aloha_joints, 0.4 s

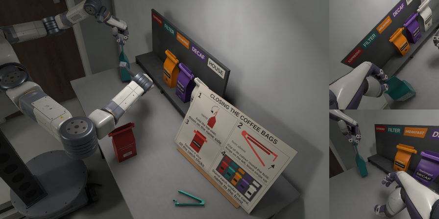R joints 97 87 -101 107 121 -45 5, 490 -332 151, -12 56 -82, 98 21 0, 62, tips 15 8 124, 24 86 126, 6 86 125, -10 40 66, -21 39 60. L joints 80 4 -56 81 51 -90 34, 609 -86 240, 0 -1 -100, -87 49 -1, 0, tips 15 -41 124, 23 -53 125, 6 -53 125, -10 -43 56, -22 -42 51. Torso joints 605. Base. Camera -31 -1050 891, 50 50 -71, 72 -70 1
[1.399, 0.078, -0.982, 1.415, 0.883, -1.564, 0.586, 0.00, 0.015, -0.041, 0.124, 0.023, -0.053, 0.125, 0.006, -0.053, 0.125, -0.010, -0.043, 0.056, -0.022, -0.042, 0.051, 1.689, 1.522, -1.764, 1.867, 2.107, -0.788, 0.095, 0.65, 0.015, 0.008, 0.124, 0.024, 0.086, 0.126, 0.006, 0.086, 0.125, -0.010, 0.040, 0.066, -0.021, 0.039, 0.060, 0.605, 0.000, 0.000, 0.000]

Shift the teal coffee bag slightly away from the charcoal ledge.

[1.383, 0.080, -0.990, 1.426, 0.871, -1.559, 0.598, 0.00, 0.017, -0.059, 0.116, 0.021, -0.043, 0.121, 0.006, -0.044, 0.121, -0.010, -0.043, 0.056, -0.021, -0.041, 0.052, 1.689, 1.523, -1.764, 1.868, 2.106, -0.788, 0.096, 0.65, 0.015, 0.008, 0.124, 0.024, 0.085, 0.126, 0.006, 0.087, 0.125, -0.010, 0.041, 0.065, -0.021, 0.039, 0.060, 0.605, 0.000, 0.000, 0.000]
